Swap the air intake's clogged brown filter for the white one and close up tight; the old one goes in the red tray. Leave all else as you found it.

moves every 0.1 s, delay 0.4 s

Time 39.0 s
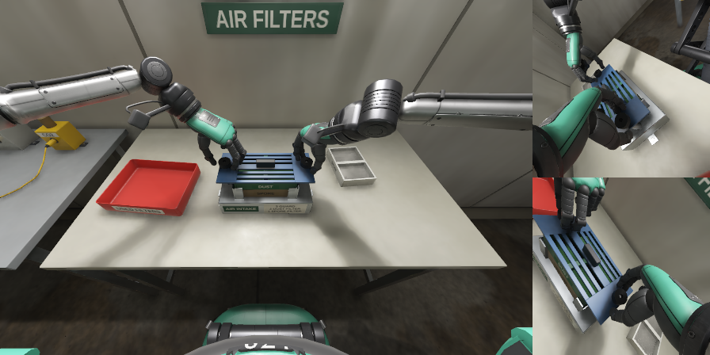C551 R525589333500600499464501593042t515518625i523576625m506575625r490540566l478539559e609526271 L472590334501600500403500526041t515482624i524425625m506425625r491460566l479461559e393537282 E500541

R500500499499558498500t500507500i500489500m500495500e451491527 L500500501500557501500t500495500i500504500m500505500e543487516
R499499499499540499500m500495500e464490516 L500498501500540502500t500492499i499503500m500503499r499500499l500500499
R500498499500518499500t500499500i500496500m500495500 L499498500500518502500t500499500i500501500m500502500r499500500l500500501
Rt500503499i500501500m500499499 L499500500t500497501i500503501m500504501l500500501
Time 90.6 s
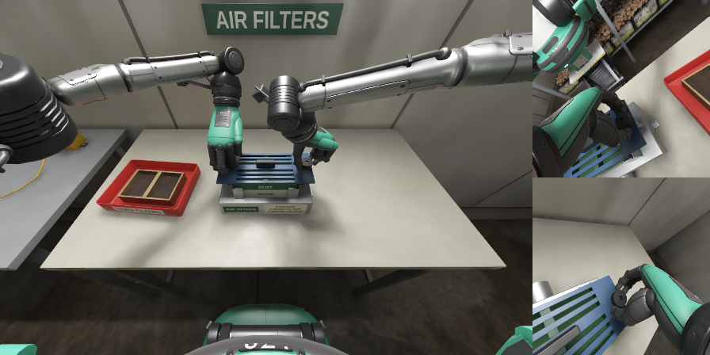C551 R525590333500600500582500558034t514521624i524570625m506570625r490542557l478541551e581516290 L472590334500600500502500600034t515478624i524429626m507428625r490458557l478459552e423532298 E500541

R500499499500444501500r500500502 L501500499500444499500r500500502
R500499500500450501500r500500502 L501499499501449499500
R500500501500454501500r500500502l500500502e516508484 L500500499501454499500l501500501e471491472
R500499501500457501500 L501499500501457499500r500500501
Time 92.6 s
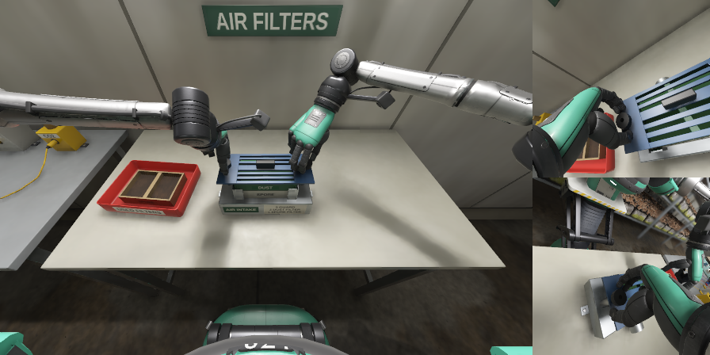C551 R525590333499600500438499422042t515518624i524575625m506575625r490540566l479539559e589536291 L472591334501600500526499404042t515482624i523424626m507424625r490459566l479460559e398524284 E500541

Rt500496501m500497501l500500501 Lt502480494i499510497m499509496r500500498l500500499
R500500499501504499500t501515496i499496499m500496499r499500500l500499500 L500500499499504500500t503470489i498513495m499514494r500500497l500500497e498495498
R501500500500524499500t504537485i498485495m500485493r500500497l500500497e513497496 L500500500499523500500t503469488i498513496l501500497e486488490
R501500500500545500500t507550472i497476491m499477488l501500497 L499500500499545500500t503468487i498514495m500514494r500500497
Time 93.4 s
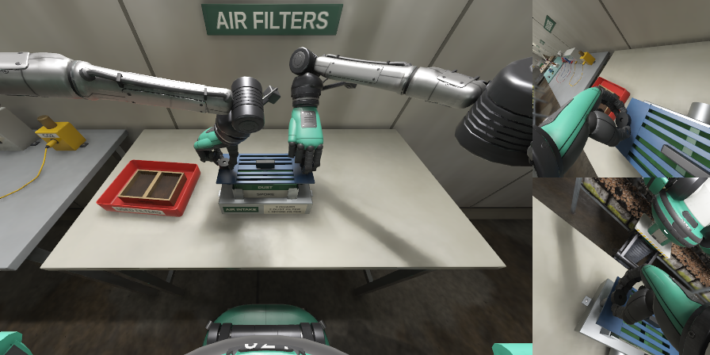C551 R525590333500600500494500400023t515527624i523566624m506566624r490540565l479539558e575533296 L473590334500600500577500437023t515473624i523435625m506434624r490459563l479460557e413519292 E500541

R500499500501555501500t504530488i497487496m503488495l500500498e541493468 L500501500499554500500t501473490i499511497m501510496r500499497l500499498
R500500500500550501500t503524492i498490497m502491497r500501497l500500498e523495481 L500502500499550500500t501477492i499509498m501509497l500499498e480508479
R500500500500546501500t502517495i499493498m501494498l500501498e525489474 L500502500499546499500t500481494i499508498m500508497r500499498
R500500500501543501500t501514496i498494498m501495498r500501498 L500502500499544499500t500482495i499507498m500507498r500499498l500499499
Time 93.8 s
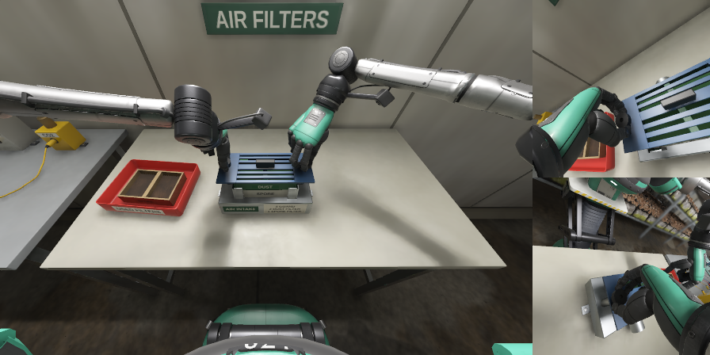C551 R525589333501600500423501436021t515529624i525565624m503564624r490540561l479540555e593533288 L472590334500600499506499400022t516473624i523435624m505435624r490460560l479460554e395521280 E500541

R500500500501541501500m501494498r500501499l500501499 L501502499499542499500t500484495l500499499
R500500500500540501500t502516495i498492498m500492497r500501499l500501499 L501501500499541499500t500482495r500499499e501519506
R500500500500540501500t503524492i498488497m500489496r499502499 L500501500499541499500t501478493i498508498m500509497r500499499e505528511
R500500500500540500500t504533487i498484495m499485494e500485495 L500501499499541499500t502471489i498512496m500512495
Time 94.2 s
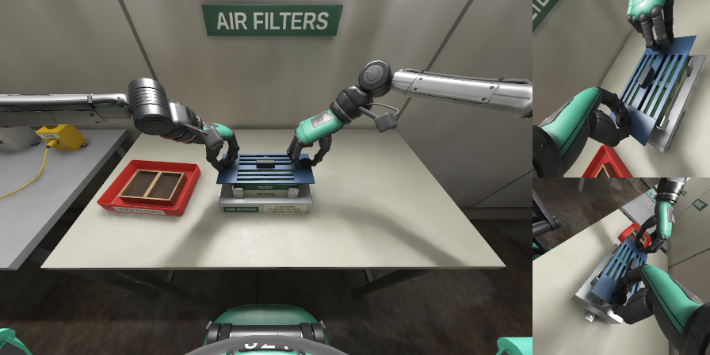C551 R525590333501600499400501503023t515528624i524566625m506566625r490540558l479540552e606530277 L472590334499600499439499421023t515473624i524435625m506434624r490459557l478459552e386525272 E500541

R500500500500541500500t504535485i497482494m500483493e498496501 L500501499499541499500t503470488i498513496m500513495
R500500501500542500500t505534486i497483494 L501501500499543500500t503468487i498516495m500516494
R500500501500544500500t504531488i497485495m500485494 L501500500499544500500t503467487
R500500501500549500500t504528489i498486495m500488495e477489522 L501500500499549500500t502469488i498515495m499515495
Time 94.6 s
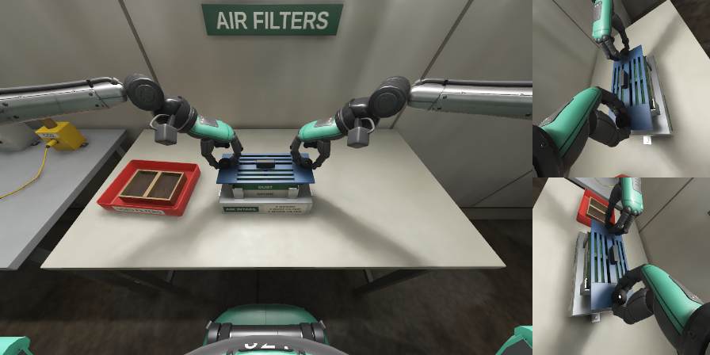C551 R525590333500600500418500557023t515528624i524567625m506566624r490542556l478542551e611524270 L472590334499600500405499468023t515473624i524435625m506434624r490458556l478458551e386533274 E500541

R500500501500556500500t503525491i498489497m500490496 L500501500499555500500t502471490i498513496m499513496
R501500501500559499500t503522493i498490497m500491497 L500501500499559500500t501476492i498510497m500510497e547498531
R501500501500560499500t503520494i498491498e452494535 L500500500499560500500t501480494i498508498m500508497
R501500501499560499500t503518495m500492498e452496531 L501500500499560501500t500484495i499507498m500507498
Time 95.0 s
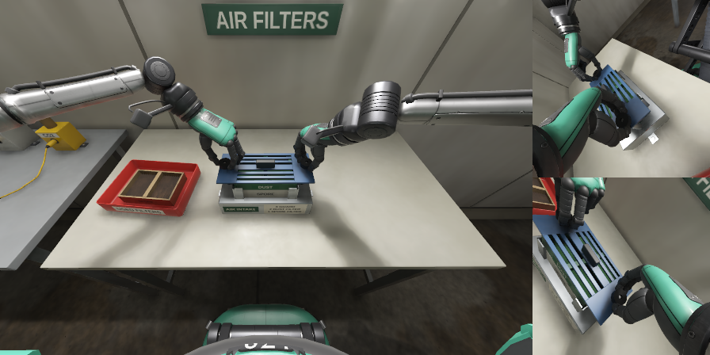C551 R525590333500600500464500593022t515528624i524566625m506566624r490543556l478542551e608522272 L472590334500600500404499526023t515473624i524436625m507434624r490457556l478458551e394538282 E500541

R501500501499558499500t502518495i498492498m500493498 L501500500499558501500t500485496i499506498m500506498e544486516
R501500500500541499500t502518495i498494498m500494498 L501500500499540501500e530482509
R501500500500519499500t503517495m500495498 L501500500499518501500t500481495i499508498m500508498
Lt501474492i498512497m500511496
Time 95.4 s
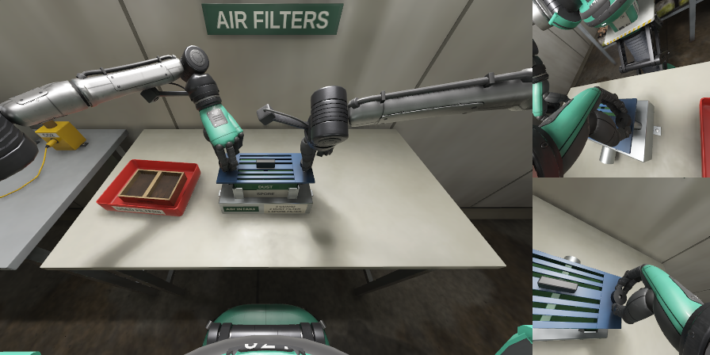C551 R525590333499600500543500590023t515527624i524566625m506565624r490543556l478542551e594518284 L472590334501600501452500588023t515473624i523435625m506434625r490457556l478458551e411537294 E500541

Rt503520494i499493498m501493497 Lt501472490i498513496m500512495
Rt502519495 Lt501477493i498510497m500510497
Rt501508498i499497499m500497499 Lt500490498i499504499m500504499
Rt500499500i500501500m499500500 Lt500501500i500499500m500499500
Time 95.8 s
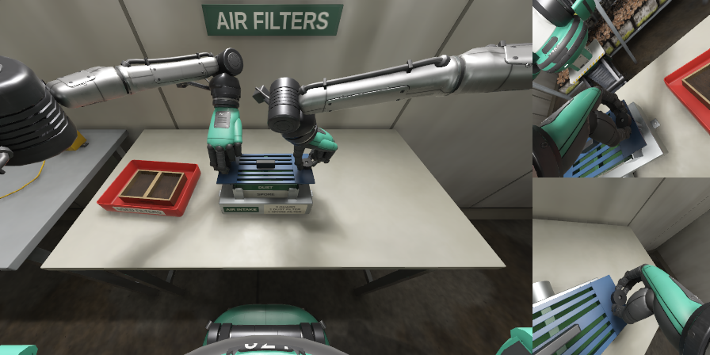C551 R525590333500600501585500553024t515527624i523566625m505565625r490543556l478542551e581519292 L472591334501600500508500600024t515473624i524435625m506434625r490457556l478458551e424533298 E500541

Rt500499500m499501500 Lt500501500i500499500m500499500
R501500500499499500500t500499500i500502500m500502500 Lt500501500i500498500m500498500
Rt500499500i500503500m500503500 L500500500t500502500i500498500m500498500
R500500499499498500500t500496500i500505500m500506500 L500500500500498500500t500504500i500495500m500495500r500500501
R500500500500482500500t500494500i500506501m500508501r500499504l500500503 L500500500501480500500t500507500i500493500m500493500r500501502l500501501
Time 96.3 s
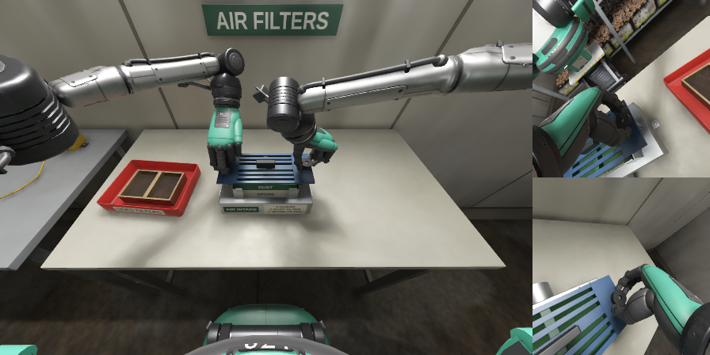C551 R525590333500600501585500552026t515524624i524566625m505565625r490543556l478542551e581519292 L472591334500600500508500600026t515475624i524434625m506433625r490457556l478458551e424533298 E500541

R500500500500459500500m501506501l500499504 L500500499501458500500t500505500i500494500r500502506l501502505
R500499499500445500500t500498500i500503500r500498507l501498506e542497475 L499499499501445500500r500501504l500502504e460501485
R500499498500441500500m501501500l501499503 L500499498500442500500r500501507l501501505
R500499499500441500500i500501500r500499505l500500502e546506467 L500499498500441500500l501501504e452498474
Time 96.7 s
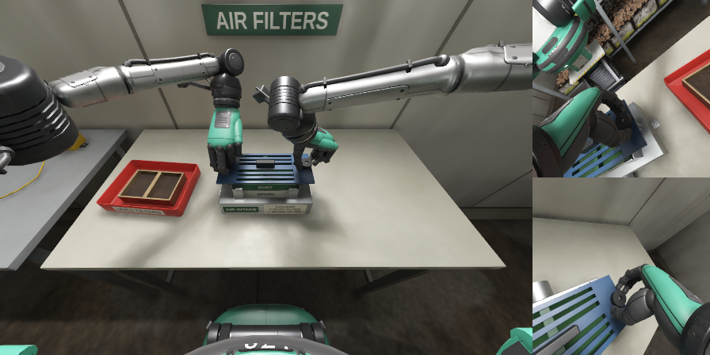C551 R525590333500600500583500556034t515521624i524571625m505570625r490543556l478542551e581519291 L472591334500600500505500600033t515478624i524430625m506429625r490457556l478458551e424533298 E500541

R500500499500441500500r500500502l500500502 L501500499501441499500r500501504l501501504
R500499500500446500500r500500502 L501500500501445499500l500500502e459493469
R500499500501452501500 L500499499500451499500l500500501
R501499500500455501500e514506485 L500499499501455499500e482496483
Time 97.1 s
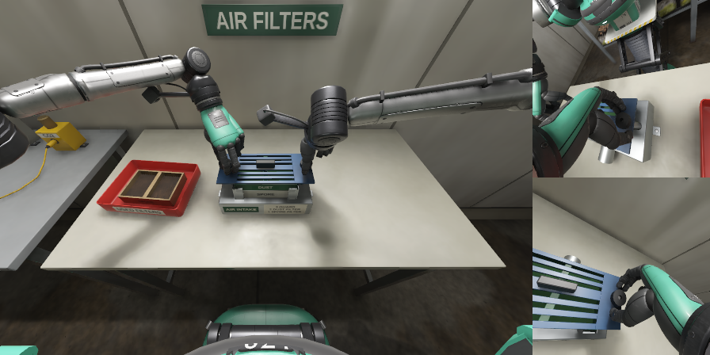C551 R525590333500600499521501598042t515518624i524575625m506575626r490540564l478540557e596518283 L472591334499600500434499575042t515482624i524425625m506425625r490459563l478460556e410534293 E500541

R501500500500457501500l501499501 L501500500501457499500e479489476
R500499502500459501500 L500500500501459499500e486479480
R499499501500460501500e501522505 L500499500501460500500
R500500500500461501500e499534509 L500500500501460500500
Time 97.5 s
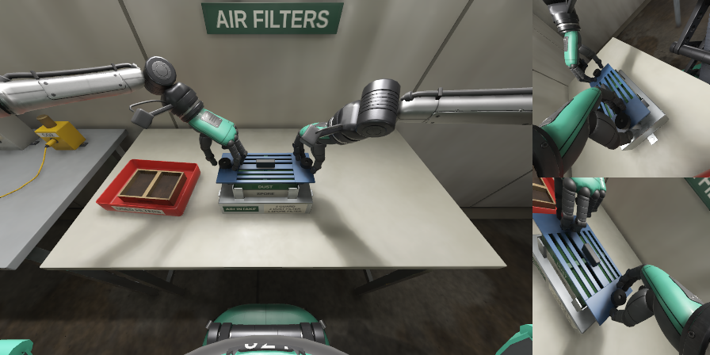C551 R525589333501600500449501586042t515518624i524575625m506575626r490540566l478540559e609522271 L472590334499600499400499509042t515482624i524425625m506425625r490460566l479461559e393531281 E500541

R501501500500462501500e494533513 L500500500501461500500e498486493
R501500500500461500500 L500499500500461500500e499501499
R500500500500457500500 L500500501500457500500e499515506
R499500501500454500500 L499499502501453500500
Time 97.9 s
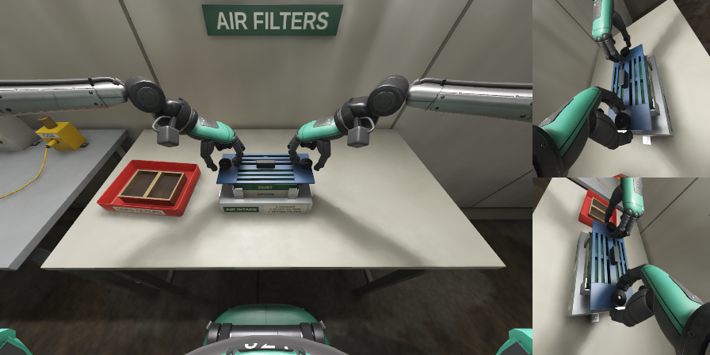C551 R525590333501600500410501543042t515518624i524575625m506575626r490540566l479539560e611527271 L472591334499600500412499453042t515482624i524425625m506425625r490460566l479461559e387525273 E500541

R499500501500450500500e467505529 L499499502502449500500
R500499500500446499500 L500498502502445500500i500499500
R500500499500442499500e453497531 L500498501501442500500
R500502499500441499500t500501500i500499500m500499500e452495527 L500500500501441500500t500499500
